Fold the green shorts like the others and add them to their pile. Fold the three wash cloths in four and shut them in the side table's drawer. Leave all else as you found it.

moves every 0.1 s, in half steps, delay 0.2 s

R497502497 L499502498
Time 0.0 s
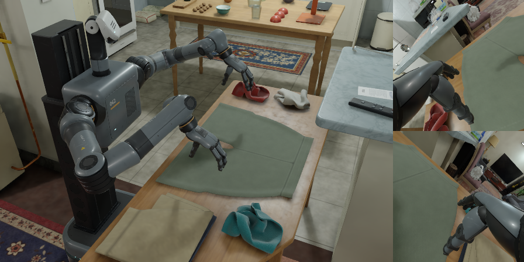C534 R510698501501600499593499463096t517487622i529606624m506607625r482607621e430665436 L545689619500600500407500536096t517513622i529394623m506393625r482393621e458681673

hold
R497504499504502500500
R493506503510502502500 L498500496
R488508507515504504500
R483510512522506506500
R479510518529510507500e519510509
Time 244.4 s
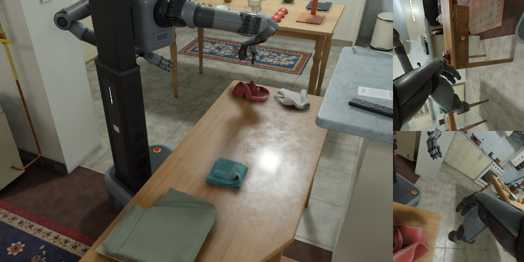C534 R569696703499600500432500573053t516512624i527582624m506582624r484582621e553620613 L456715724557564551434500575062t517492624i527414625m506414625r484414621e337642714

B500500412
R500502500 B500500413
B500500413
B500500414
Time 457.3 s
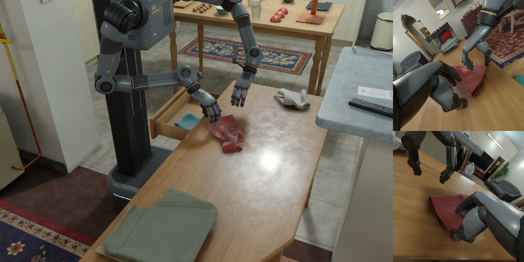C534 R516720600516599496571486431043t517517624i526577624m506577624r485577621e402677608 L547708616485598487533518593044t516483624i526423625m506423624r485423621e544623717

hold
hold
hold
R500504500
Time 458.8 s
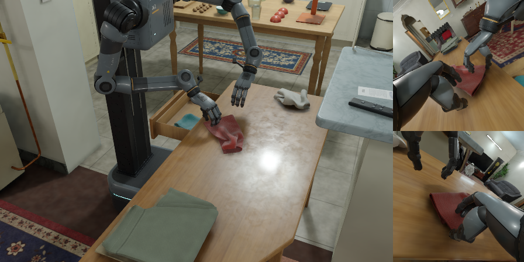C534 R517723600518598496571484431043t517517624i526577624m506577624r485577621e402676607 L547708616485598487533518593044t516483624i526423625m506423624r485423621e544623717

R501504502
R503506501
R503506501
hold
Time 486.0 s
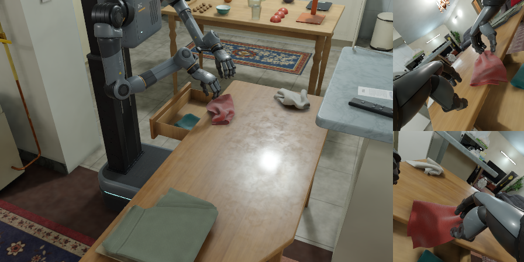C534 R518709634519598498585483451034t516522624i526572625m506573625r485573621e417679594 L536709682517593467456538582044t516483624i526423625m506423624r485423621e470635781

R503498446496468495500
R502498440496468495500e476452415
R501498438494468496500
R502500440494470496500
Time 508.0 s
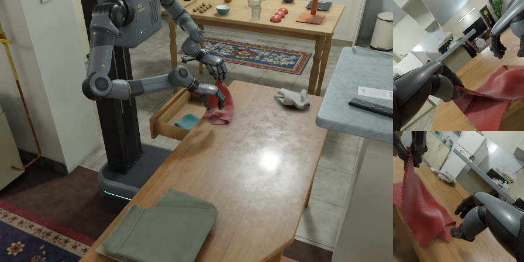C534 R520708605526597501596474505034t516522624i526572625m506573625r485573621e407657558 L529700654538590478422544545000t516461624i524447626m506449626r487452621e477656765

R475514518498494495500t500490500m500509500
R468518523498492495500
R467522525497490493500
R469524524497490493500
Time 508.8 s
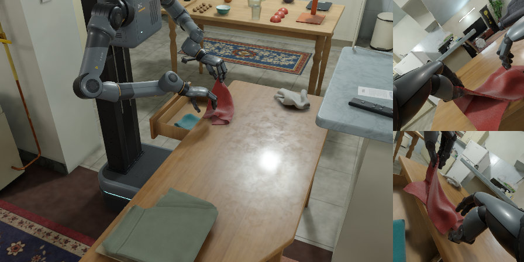C534 R510714612533594501593467516054t517512624i527582625m506582625r484582621e396660564 L529700654538590478422544545000t516461624i524447626m506449626r487452621e477656765

R501528506
R502528505
R503526503
R503524503
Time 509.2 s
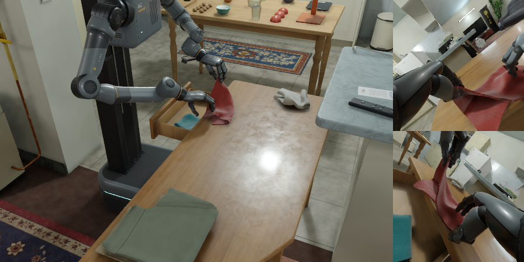C534 R508720614537593501591464522054t517512624i527582625m506582625r484582621e394662567 L529700654538590478422544545000t516461624i524447626m506449626r487452621e477656766

R504520500
R503514501
R503508501
hold
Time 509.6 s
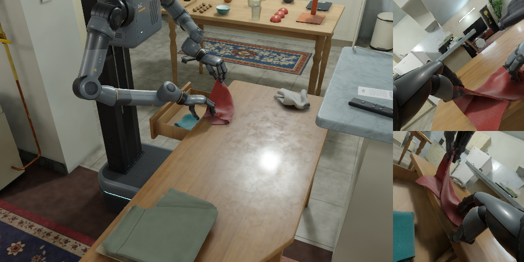C534 R509725614537593502591464522054t517512624i527582625m506582625r484582621e394665571 L529700654538590478422544545000t516461624i524447626m506449626r487452621e477656766

hold
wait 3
R501498502
hold
hold
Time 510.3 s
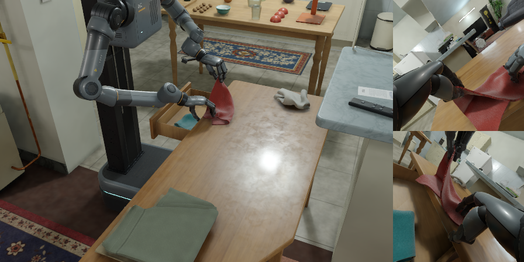C534 R509726614537593501591464522054t517512624i527582625m506582625r484582621e394665571 L529700654538590478422544545000t516461624i524447626m506449626r487452621e477656766

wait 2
R502502499
R503504501
R503504501
R501504502
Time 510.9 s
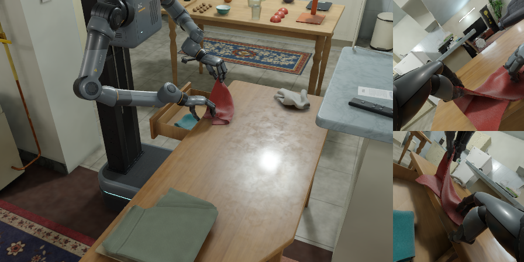C534 R509726614537593501591464522054t517512624i527582625m506582625r484582621e394665571 L529700654538590478422544545000t516461624i524447626m506449626r487452621e477656766

hold
R503504501
hold
hold
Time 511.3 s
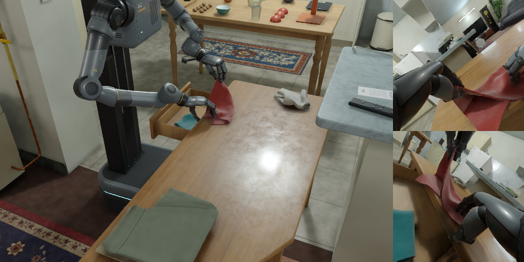C534 R509726614537593501591464522054t517511624i527582625m506582625r484582621e394665571 L529700654538590478422544545000t516461624i524447626m506449626r487452621e477656766

R501502502
Ri500500499
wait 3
R501502502t500501500
hold
R503504501
Rt499501500i500500501
hold
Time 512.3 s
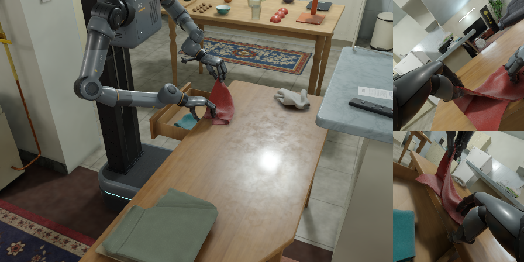C534 R510727614537593501591464522054t517511624i527582624m506582625r484582621e394666572 L529700654538590478422544545000t516461624i524447626m506449626r487452621e477656766

R503504501m500501500
R503504501
hold
Rt500502499
hold
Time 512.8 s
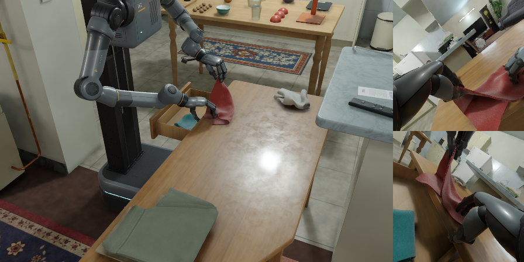C534 R510727614537593502591464522055t517511623i527582625m506582624r484582621e394666572 L529700654538590478422544545000t516461624i524447626m506449626r487452621e477656766

R500502500501498502500r500501500
R497502499502498505500t499501500
R496502500504498505500t500503500i500499499r500496500
R494504501t500509500i500495499m500497500r501494500
R494504501501500497500t501517499i499490499m500495500
R494502501502500495500t502527495i499484498m500491498
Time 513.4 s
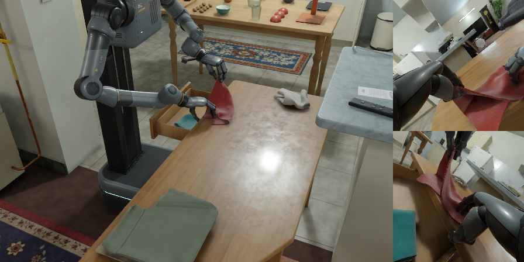C534 R509727614535594504591465522054t517513623i527583625m506583624r484581621e394664570 L529700654538590478422544545000t516461624i524447626m506449626r487452621e477656766

R494502501501500493500t502525494i499485498m500490498r500497500
R497504497501500493500t501524493i499486497m500490498r500495500
R499504498501500493500t500514497i499492499m500493500r501494500
R501502497500500491500t497488502i500505502m500500502r500499500
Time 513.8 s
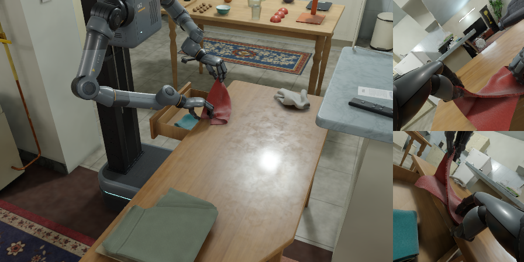C534 R507727614538592505590462522031t519527622i526572624m506576623r485576621e390666574 L529700654538590478422544545000t516461624i524447626m506449626r487452621e477656766

R501502497500500491500t497492502i500505502m500503502r500499500
R498504496502500490500t497489502m500501502r500501500
R497504497502500490500t499499500i500499500r500496500
R495502498502500490500t500510498i500494499m500497499r500495500
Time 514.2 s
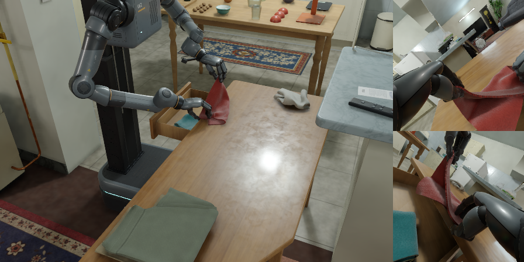C534 R507727614544590506587456521032t518524623i526572625m506573624r485572621e385668582 L529700654538590478422544545000t516461624i524447626m506449626r487452621e477656766

R494502501500500491500t501519496i499489498m500495498
R494502501501502493500t500502500i500496500m500495499r500498500
R496500500501502493500t500501500i500499500m500497500r500497500
R497500499501500493500t499500500i500499500m500498500r500496500
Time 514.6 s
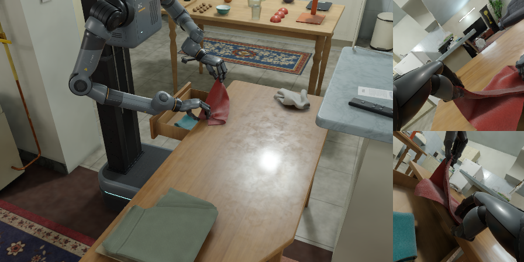C534 R505727613550586508584450521025t517528622i525568624m506571624r486568621e380671594 L529700654538590478422544545000t516461624i524447626m506449626r487452621e477656766

R497500499501500493500t500503500m500498500
R495500498502500490500t500504500i500497500
R493500499502500490500t500502500m500498500
R496500500502500490500t500502500i500498500m500497500r500498500
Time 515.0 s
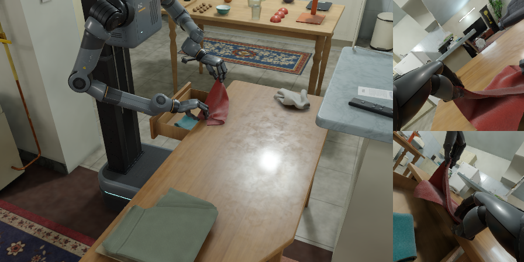C534 R504727613554583509581445520021t517530622i525566624m506569624r486564621e378671603 L529700654538590478422544545000t516461624i524447626m506449626r487452621e477656766

R496500500502500490500t500503500i500497500r500497500
R496502500502500490500t500504499i500497499m500497499
R496502500503500488500t500505499i500496499m500497499r500498500
R496502500503500486500t500505498i500496499m500497499r500498500e508502544
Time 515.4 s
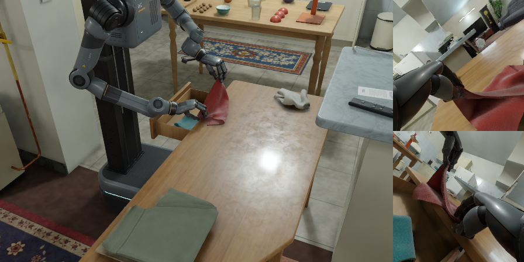C534 R503727612561579511577439519015t517533622i525564624m506566624r486562621e377672611 L529700654538590478422544545000t516461624i524447626m506449626r487452621e477656766

R496502500503502488500t500505499
Rt500499501i500501501m500499501
R500500500499500498500t500498501i500501501r500499500
Rt500498501r500498500
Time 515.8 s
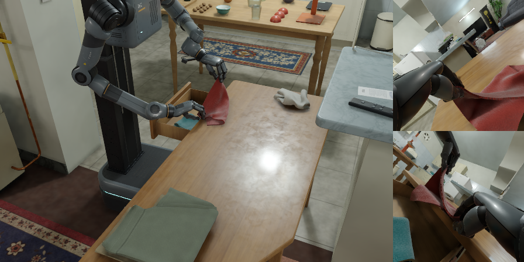C534 R502727612568573512571431517007t518538621i525559623m506563623r486560621e378672620 L529700654538590478422544545000t516461624i524447626m506449626r487452621e477656765

Rt500502500i500498500m500498500
Rt500504499i500497499r500498500
Rt500505499i500496499m500497499r500498500
Rt500502500i500499500m500498500
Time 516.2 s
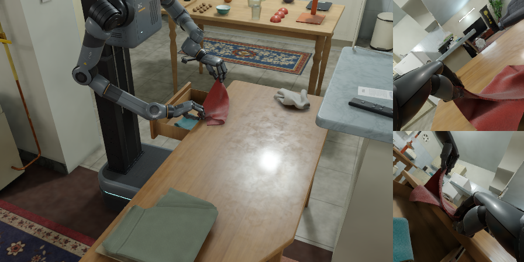C534 R502727612568572512570431517006t518537622i525559624m506561624r486558621e378672620 L529700654538590478422544545000t516461624i524447626m506449626r487452621e477656765

Rt500501500
Ri500499500r500499500
Rt500502500m500499500r500498500
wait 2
Ri500498500m500499500r500499500
Rt500503499
R501500502m500499500r500499500
R499498503i500498499m500499500e494498487
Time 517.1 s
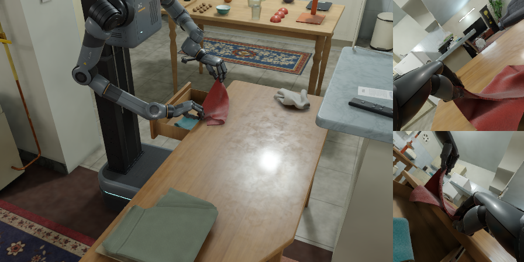C534 R502727612568572512570431517003t518539623i524557624m506558624r487554621e378672620 L529700654538590478422544545000t516461624i524447626m506449626r487452621e477656765

R498498501r500499500
Rt500504499i500497499m500499500
R499500503
Rt500505498i500496499m500498499
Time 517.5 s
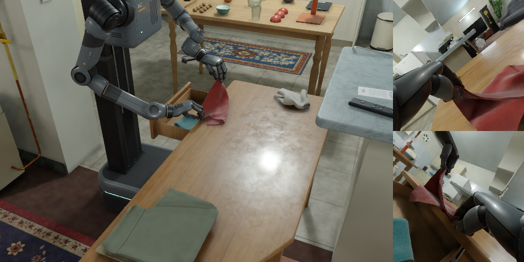C534 R502726612568572512570431517001t518539622i524557624m506557624r487553621e377672619 L529700654538590478422544545000t516461624i524447626m506449626r487452621e477656766

Rt500507498i500495499
Rt500508497m500498499
Ri500494498
Rt501509497i499493498m500498500r500499500
Rt501510496i499493497m500498499
Rt501511496i499492497m500498499
Rm500498499
hold
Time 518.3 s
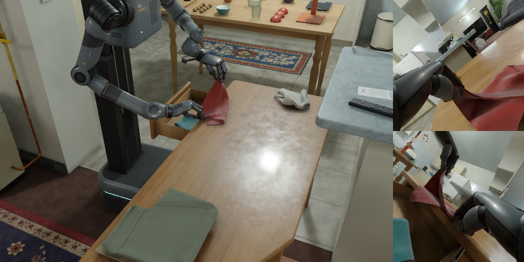C534 R501726612568572512570431517000t517541622i524556624m506554623r487552621e377672619 L529700654538590478422544545000t516461624i524447626m506449626r487452621e477656766

Rt501506498i500495498m500500501
Rt500502500i500497499m500502501
R501498502
R501494502t501504499i500495499m500501500
R501488502t501503499i500496499e490496482 L501500502497500499500
R499486503i500495499r500499500e488494477 L500500500497498497500
R501482502t501505498 L502500499498498495500
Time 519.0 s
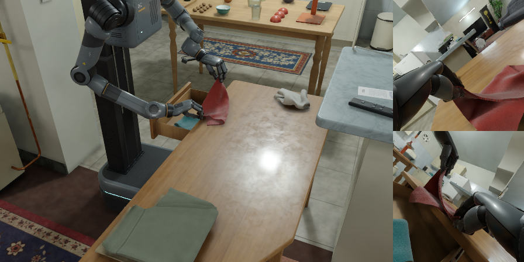C534 R502725612568572512570431517000t517541623i524557625m506555623r487552621e376671617 L529700654539590478422545545000t516461624i524447626m506449626r487452621e477656766

R503476501501498502500t501506498i500494498m500499500 L503500501498500495500
R508470499500496504500t501507498 L504502505496500495500
R515468495500496504500t501508498i499494498 L506502504496498495500
R525466493500496504500t501509497i499493498m500499500 L506502504497498493500
